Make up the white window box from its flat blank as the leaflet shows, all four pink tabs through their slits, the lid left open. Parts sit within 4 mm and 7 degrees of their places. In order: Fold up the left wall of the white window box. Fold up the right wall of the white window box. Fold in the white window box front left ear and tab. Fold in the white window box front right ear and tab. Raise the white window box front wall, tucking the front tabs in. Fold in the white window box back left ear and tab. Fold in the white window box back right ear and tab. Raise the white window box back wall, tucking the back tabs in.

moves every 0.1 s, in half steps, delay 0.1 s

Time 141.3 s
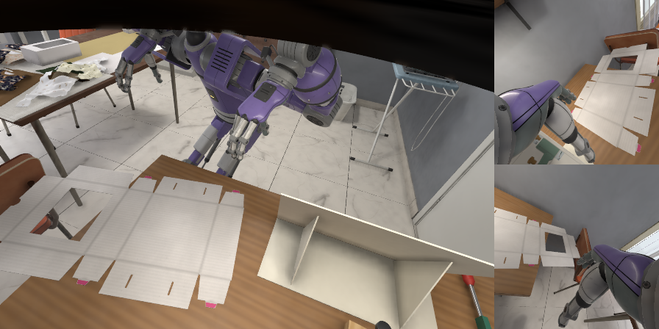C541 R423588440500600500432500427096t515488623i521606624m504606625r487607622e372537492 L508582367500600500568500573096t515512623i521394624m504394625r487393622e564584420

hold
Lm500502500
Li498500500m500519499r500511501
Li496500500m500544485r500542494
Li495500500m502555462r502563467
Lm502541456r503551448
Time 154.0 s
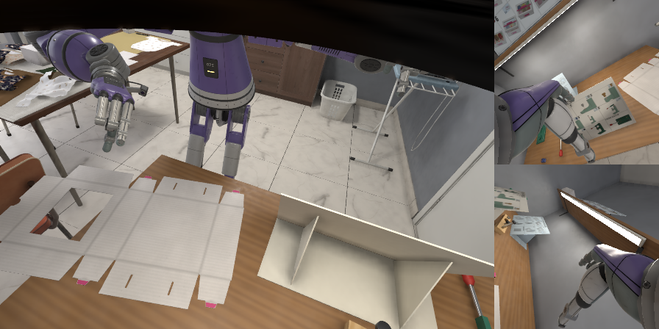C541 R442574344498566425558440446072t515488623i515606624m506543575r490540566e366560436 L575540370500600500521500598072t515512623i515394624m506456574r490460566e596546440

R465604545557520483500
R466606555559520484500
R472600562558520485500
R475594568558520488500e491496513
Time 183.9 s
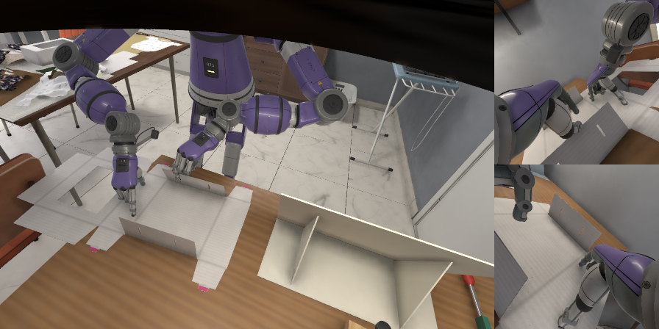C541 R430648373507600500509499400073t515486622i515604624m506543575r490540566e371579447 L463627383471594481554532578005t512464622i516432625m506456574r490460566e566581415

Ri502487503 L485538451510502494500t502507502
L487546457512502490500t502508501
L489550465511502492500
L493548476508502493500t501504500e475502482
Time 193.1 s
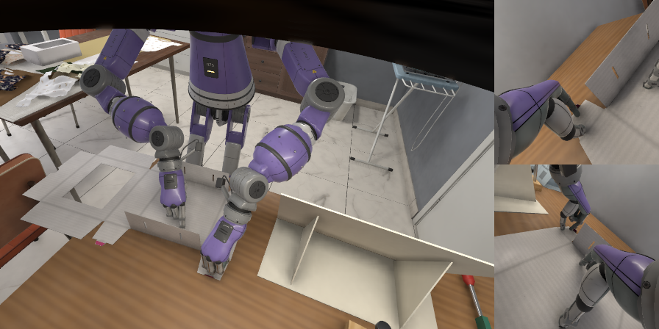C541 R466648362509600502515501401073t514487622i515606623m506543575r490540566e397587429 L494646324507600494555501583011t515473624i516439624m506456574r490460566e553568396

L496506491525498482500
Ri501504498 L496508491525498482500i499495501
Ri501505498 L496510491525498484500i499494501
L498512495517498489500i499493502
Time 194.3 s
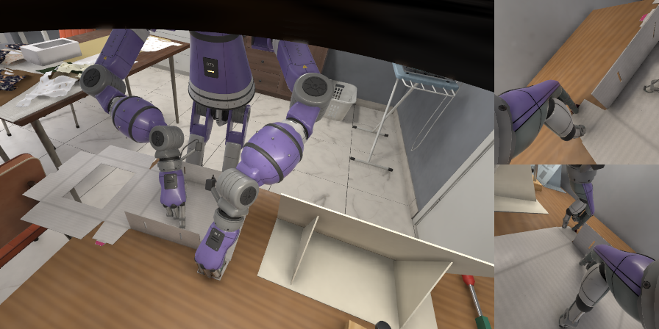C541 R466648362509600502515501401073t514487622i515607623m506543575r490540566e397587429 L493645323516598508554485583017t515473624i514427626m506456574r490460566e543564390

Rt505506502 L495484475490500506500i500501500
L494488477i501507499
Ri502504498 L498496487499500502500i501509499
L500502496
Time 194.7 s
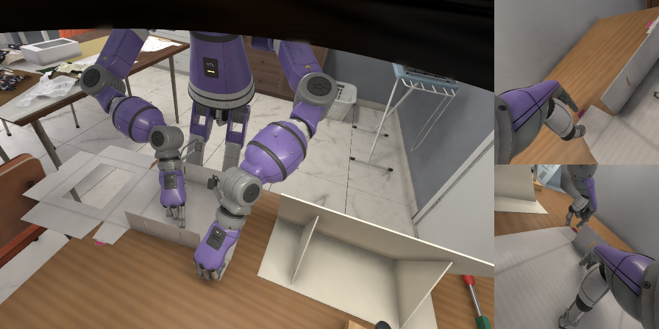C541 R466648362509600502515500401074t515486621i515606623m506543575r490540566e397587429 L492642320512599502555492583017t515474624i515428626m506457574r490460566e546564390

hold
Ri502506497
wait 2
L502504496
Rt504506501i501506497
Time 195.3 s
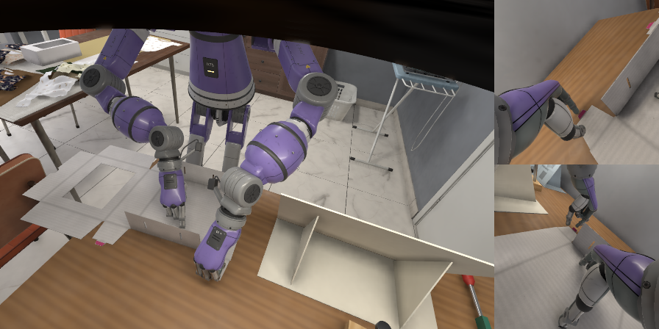C541 R466648362509600502515501401074t515487622i515607623m506543575r490540566e397587429 L492642320511599501555492583014t515474624i515432626m506457574r490460566e546564391

L501504498
Ri501506497
hold
hold
L500506496494500503500
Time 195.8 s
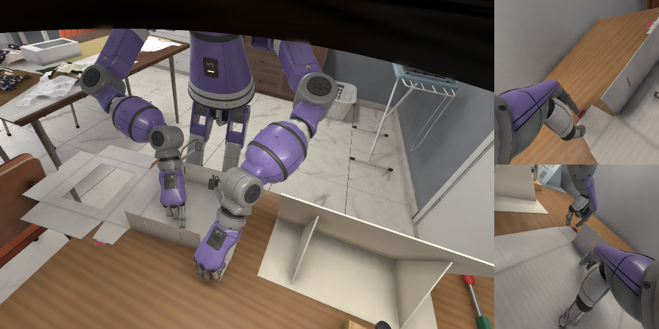C541 R466648362509600502515501401073t514487622i515607623m506543575r490540566e397587429 L493642320511599501555492583014t515474624i515432626m506457574r490460566e546564391

L502508492485502510500
L504510493482502513500
L504510493482502513500
L498518490
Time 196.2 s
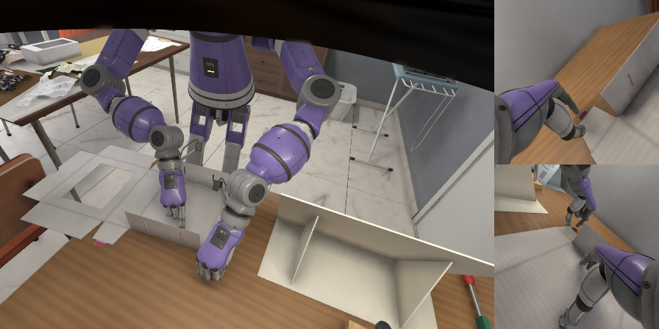C541 R466648362509600502515501401073t514487622i515607623m506543575r490540566e397587429 L493643318505600492556504583014t515474624i515432626m506457574r490460566e549566393

L495524484501500498500
Ri502506497 L494524486511498492500
L498514492514498491500
L503512504510500494500t501499500e485490490
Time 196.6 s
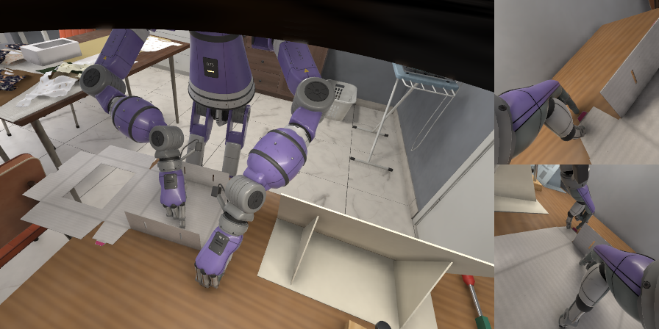C541 R466648362509600502515501401073t514487622i515607623m506543575r490540566e397587429 L492646316505600492556504583015t514474624i515432626m506457574r490460566e546567392

L504510509e505492498
L507508513496500503500
L507506513492500507500t502503501
L506504514489500508500
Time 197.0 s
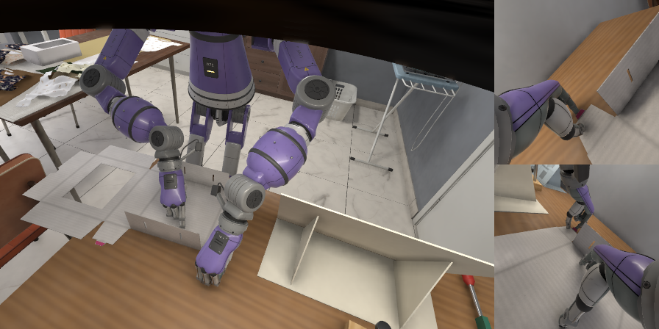C541 R466648362509600502515501401073t514487622i515608623m506543575r490540566e397587429 L492646318507600494556502583011t514470623i515432626m506457574r490460566e546566391

L506502514490500506500t502505502
L506502514t502505502
Ri501505497 L507504513t502505501
L507506513505500498500
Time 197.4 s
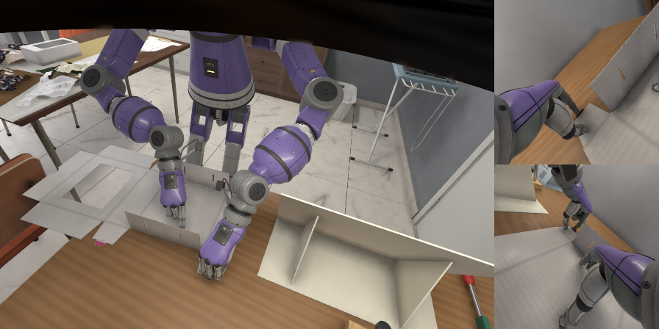C541 R466648362509600502515501401073t514487622i515608623m506543575r490540566e397587429 L493646321503599488556508583013t515472625i515432626m506457574r490460566e552568395

L504506514512500495500t501504500
L500506509516500491500t500504500i500502499
L497506501517498489500
L497508494521498486500t499500500
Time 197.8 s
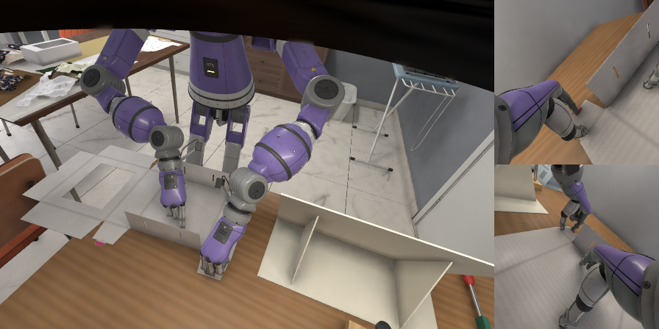C541 R466648362509600502515501401073t514487622i515607623m506543575r490540566e397587429 L494646324507600495556500583017t516476625i515432625m506456574r490460566e552566394

L498510492525498484500t499498500i500502500
L498512492525498482500t499497500
Ri502505497 L498516495525496482500
L501516498520498488500
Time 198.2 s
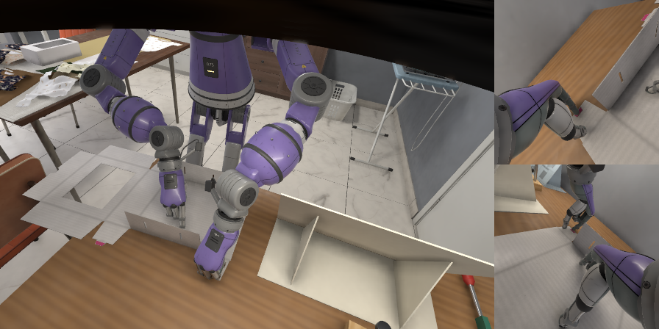C541 R466648362509600502515501401073t514487622i515607623m506543575r490540566e397587429 L493645322518598510553482583014t515475625i515435624m506457574r490460566e543564389

L504518502i500498501
hold
L504518505504500497500i500497502
Li500496502
hold
L506516506497500501500i500494502
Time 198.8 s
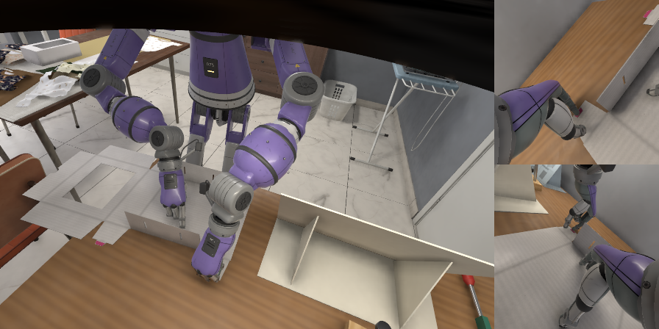C541 R466648362509600502515501401073t514487622i515607623m506543575r490540566e397587429 L492645322520597516552476582013t515474625i515436625m506457574r490460566e537563388

L508510506490502506500
L509506509485502510500i499493502e548496512
L508500506483502511500i499494501
L502492492485502510500i499495500
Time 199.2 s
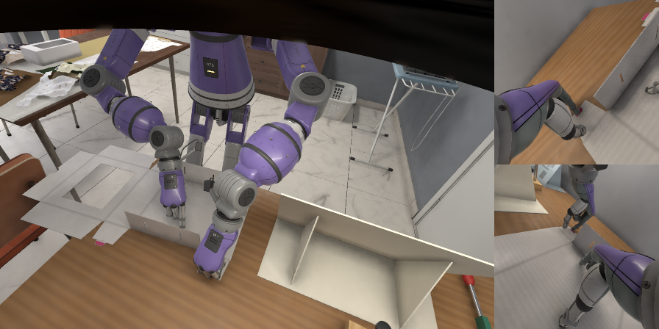C541 R466648362509600502515501401073t514487622i515607623m506543575r490540566e397587429 L493645323517598509553483583014t515474625i515434626m506457574r490460566e543563389

L495484475492502507500
L495486475i500501499
Li500503499
L500502496
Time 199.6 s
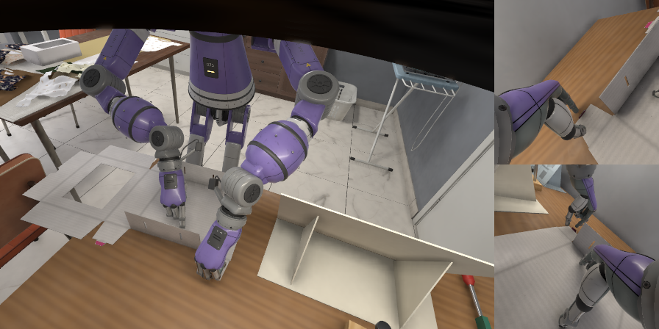C541 R466648362509600502515501401073t515487622i515607623m506543575r490540566e397587429 L493642320512599502555492583016t515474625i515429626m506456574r490460566e546562390

Li500502500
Li500501500
Ri501505497 L500510496
L499524493503500499500
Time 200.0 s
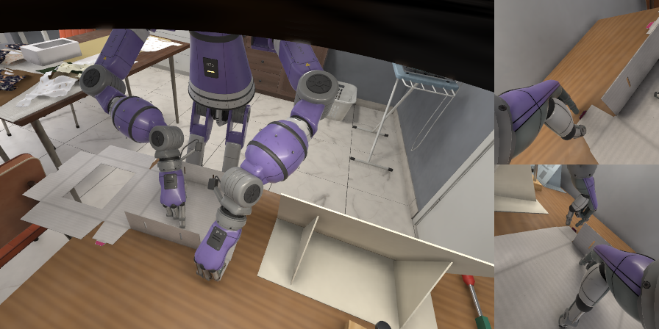C541 R466648362509600502515501401074t515487622i515607623m506543575r490540566e397587429 L493642320512599502555492583015t515474625i515432626m506456574r490460566e546562390

L498530495505500496500
L499524502506500497500
L502516508506498497500
L505510512506498497500
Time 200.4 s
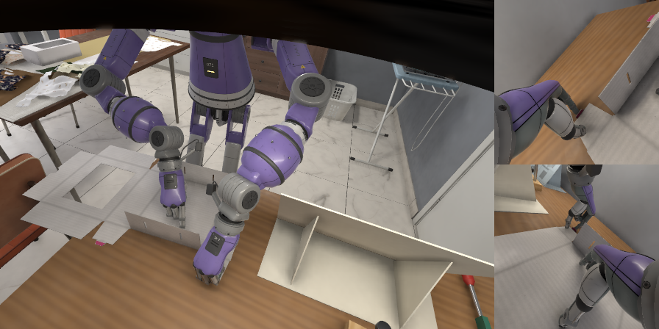C541 R466648362509600502515501401073t514487622i515607623m506543575r490540566e397587429 L492646319513599504555490583015t515474625i515432626m506456574r490460566e542564389

L504510514507500495500
L504510514
L505508512i501503500
L505504507
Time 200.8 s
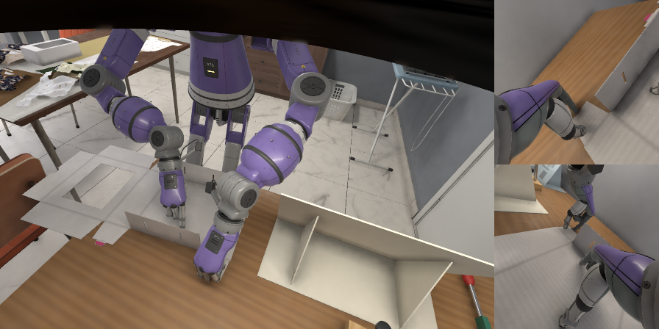C541 R466648362509600502515501401073t514487622i515607623m506543575r490540566e397587429 L493646321515599507554486583016t515474625i514430626m506456574r490460566e543564389

L503498504i501505499
L503492504
L502480505i501508498
L503470511504500497500i502509498
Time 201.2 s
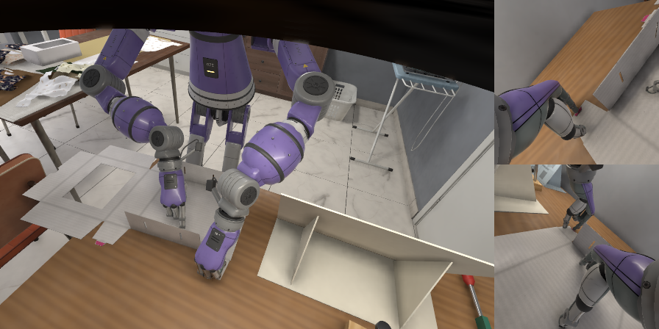C541 R466648362509600502515501401074t514487622i515607623m506543575r490540566e397587429 L493645322516599507554485583017t515474625i514428626m506456574r490460566e544563389

L504462518507500495500i502510498
L507462529513498493500i502511498
L505472516515498492500i502512498
L495494475516500491500i502512498
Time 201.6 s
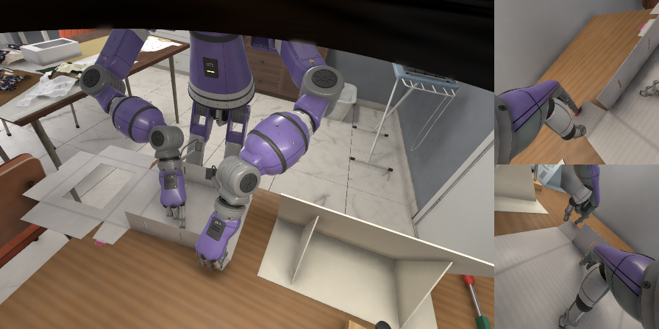C541 R466648362509600502515501401074t514487622i515607623m506543575r490540566e397587429 L494636325518598510553482583017t515474625i514428626m506456574r490460566e548558389

L485518447516500491500i501510498
Rt505505502 L483532450516498491500i500503500
L488544467516498488500i499495501
L497538489512498490500i499493502
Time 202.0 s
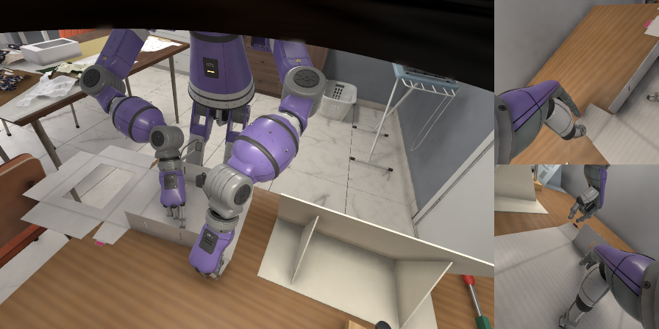C541 R466648362509600502515501401074t514487622i515607623m506543575r490540566e397587429 L492638319524595521551469581011t515474625i516440624m506456574r490460566e533560386

L502518517504500497500i499494501e509498500
Ri502506497 L514494537494500503500e590482505
L521482550486502509500e622474513
L521478559484502509500
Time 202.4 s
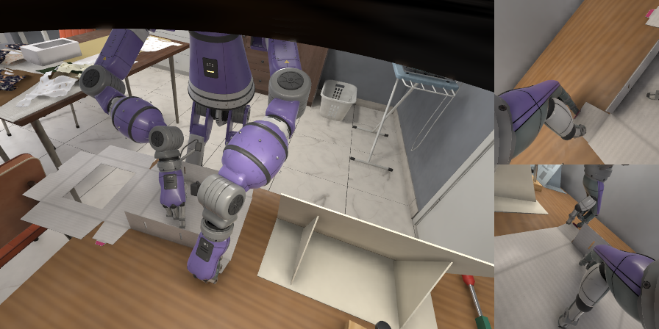C541 R466648362510600502515501401074t515486622i515607623m506543575r490540566e397587429 L492641322526593524549465580014t515474625i515433625m506456574r490460566e532560385

Rt505505501 L519482562485502510500
Ri502507497 L517492561490500510500
L517506557494500508500
Rt504505501i501507497 L513514548
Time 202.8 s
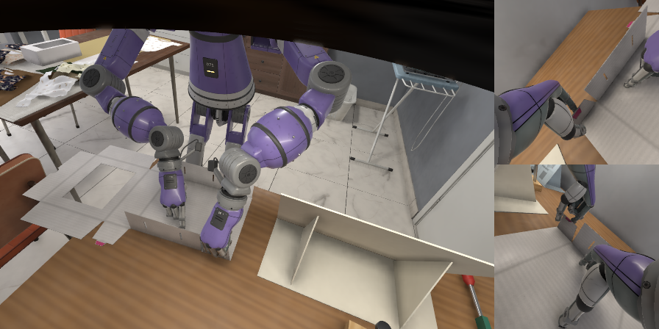C541 R466648362509600502515501401073t515487622i516607623m506543575r490540566e397587429 L496637334520597513552478582015t515474625i515432626m506456574r490460566e553556391

Rt504505501 L510516532499502502500
Ri501506497 L502510508
L495494479
L493474471
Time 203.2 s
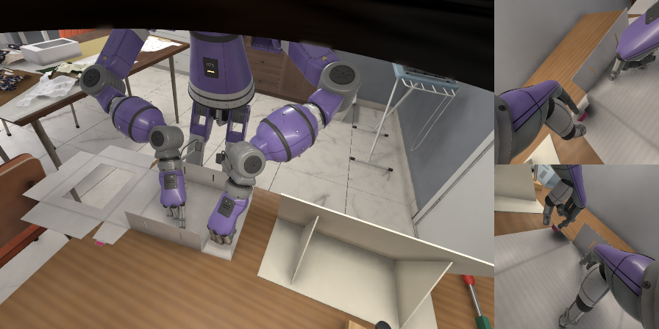C541 R466648362509600503515501401074t514487622i515609623m506543575r490540566e397587429 L498639341518598511553481582014t515474625i515433625m506456574r490460566e559557394

Ri501504497 L498452490501500503500
L505452525500500504500
L514470555498502508500e555480529
Ri501504498 L521496577496504512500e563490543
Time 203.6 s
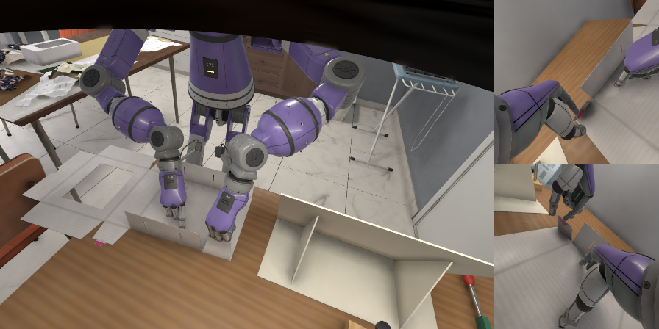C541 R466648362509600502515501401074t514487622i515608623m506543575r490540566e397587429 L498631340517598511553482582014t515474625i515433625m506456574r490460566e561554394

L525510590497504514500
L525516597497502514500
L524518603496502516500
L524518603496502516500
